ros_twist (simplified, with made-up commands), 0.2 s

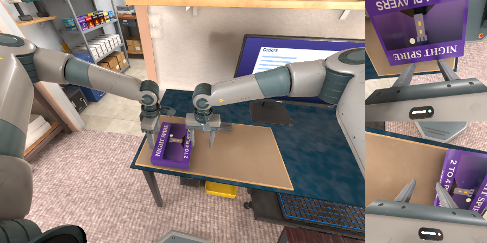R 537 8 60, 2 -7 -100, -7 100 -7, 69. L 523 228 57, 0 6 -100, -100 -7 -1, 75. Base. Camera 136 17 588, 70 14 -70, 19 -98 0

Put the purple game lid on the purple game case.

right_twist: {linear: {x: 0.000, y: -0.027, z: 0.039}, angular: {x: 0.00, y: 0.00, z: 0.00}}
right_gripper: {position: 0.070}
left_twist: {linear: {x: 0.000, y: 0.026, z: 0.029}, angular: {x: 0.00, y: 0.00, z: 0.00}}
left_gripper: {position: 0.075}
cmd_vel: {linear: {x: 0.000, y: 0.000}, angular: {z: 0.00}}
